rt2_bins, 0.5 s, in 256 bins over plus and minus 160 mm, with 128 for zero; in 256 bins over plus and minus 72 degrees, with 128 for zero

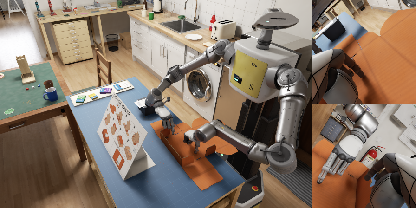R 568 -80 90, 4 43 -90, 7 90 43, 56, tips 10 1 133, 16 99 135, 7 47 80, -11 43 71. L 480 33 18, 1 -1 -100, 0 100 -1, 51, tips 11 -5 133, 17 -97 135, 7 -47 78, -11 -44 70. Base. Camera 1076 748 992, -37 -72 -59, -89 46 -1

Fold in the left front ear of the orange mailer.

0 145 171 123 125 129 125 127 128 129 129 128 128 128 128 128 128 128 128 128 128 128 128 128 128 128 127 128 128 128 128 128 128 128 128 128 128 128 128 128 128 128
